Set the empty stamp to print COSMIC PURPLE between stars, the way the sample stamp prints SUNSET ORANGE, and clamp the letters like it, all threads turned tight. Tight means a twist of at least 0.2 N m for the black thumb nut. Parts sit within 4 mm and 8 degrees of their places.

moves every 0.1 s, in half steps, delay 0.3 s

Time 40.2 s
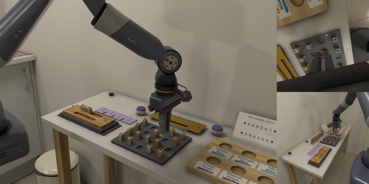C521 R519603441500600500440500420013e454490430

R419500564
R418498565
R418498565
R419498564
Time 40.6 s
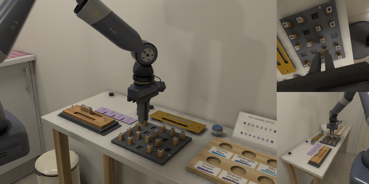C521 R502602455500600500440500420013e445483437

R422500563
R419500564
R422498563
R423498561
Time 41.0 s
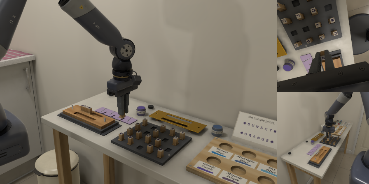C521 R485601469501600500440500420013e436478444

R427500559
R438506550
R451516537
R470526523
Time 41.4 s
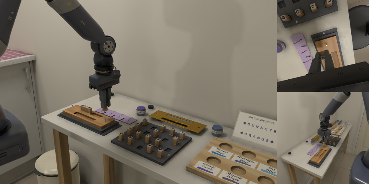C521 R469601481500600499440500420013e427475451

R486532510
R496526502
R498514499
hold
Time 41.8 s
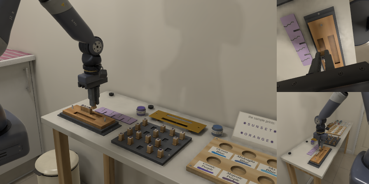C521 R456605492500600500440500420013e423476457

R499498497
hold
hold
hold
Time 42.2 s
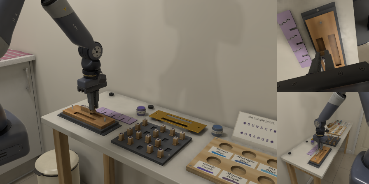C521 R456609492500600500440500420013e425478460

R501500498
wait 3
R498500499
R497504501
R494506501
R496508502
R496508502
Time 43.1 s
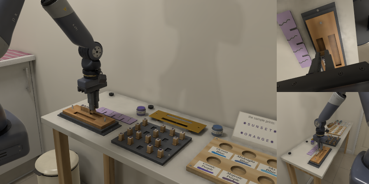C521 R456609492500600500440500420013e425478459

R497508501
R498508499
R497510501
R497508501
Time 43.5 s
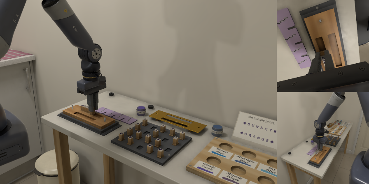C521 R455611493500600500440500420013e425479461

hold
hold
R499500497500500500513
hold
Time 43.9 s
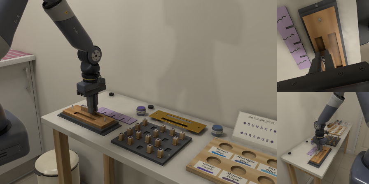C521 R455613493500600500440500420013e426480462

hold
hold
R500496500
R501478498
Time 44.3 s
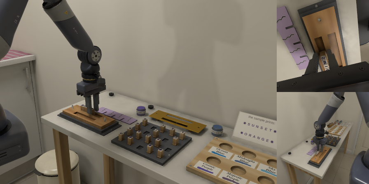C521 R455613493500600500440500420026e426480462

R506460494
R529454478
R557462461
R581476448
R591492443
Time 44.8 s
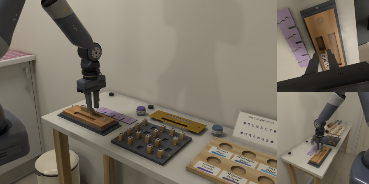C521 R455610493500600500440500420026e424478460

R595500441
R593500440
R591498440
R593498440
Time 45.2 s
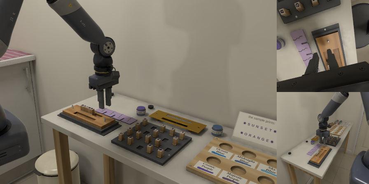C521 R471603483500600500440500420026e430477452

R592500441
R592500441
R592500441
R592498441
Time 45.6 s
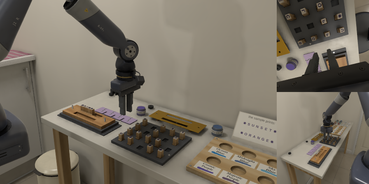C521 R492603470500600500440500420026e440482445

R589498442
R588500441
R581504448
R568512456
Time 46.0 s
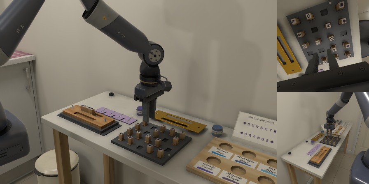C521 R512603458500600500440500420026e451489439

R546532471
R524550482
R508552496
R501542498
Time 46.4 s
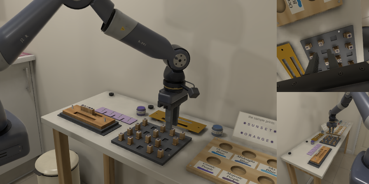C521 R528604448500600500440500420026e460499433

R498522499
hold
R497498501
hold
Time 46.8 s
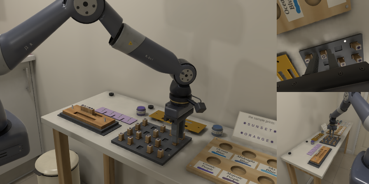C521 R533614445500600500440500420026e465507433

hold
hold
hold
R497498501
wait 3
R498498499500500500481
hold
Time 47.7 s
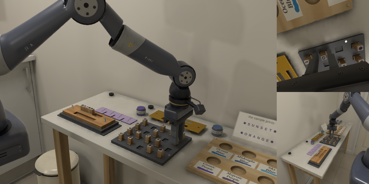C521 R533616445500600500440500420026e465507433

hold
hold
hold
hold
hold
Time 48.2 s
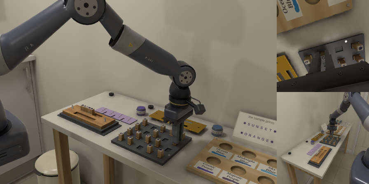C521 R533616445500600500440500420013e465507433

R498496499
R497480501
R497454501
R481438511
R453436527
R428452543
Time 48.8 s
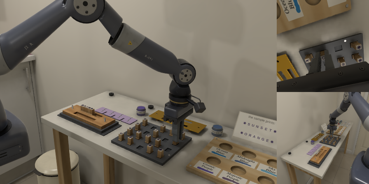C521 R533613445500600500440500420013e465506433

R411474554
R405494556
R405498556
R405498556
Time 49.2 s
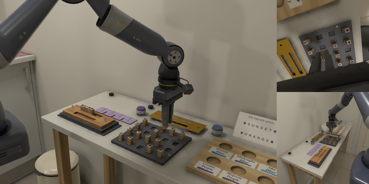C521 R524602450501600500440500420013e456494435

R403498558
R405500556
R406500558
R407498556
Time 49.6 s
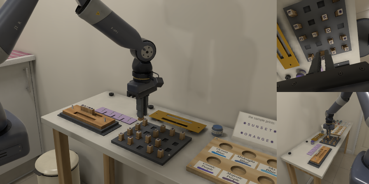C521 R504601463500600500440500420013e445484441

R406498555
R407498556
R410500555
R423506547
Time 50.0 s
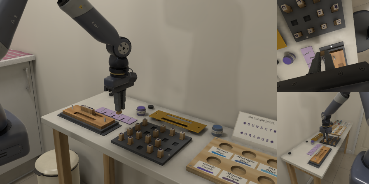C521 R481601477500600500440500420013e435479447

R439514537
R461524522
R479534510
R493528503
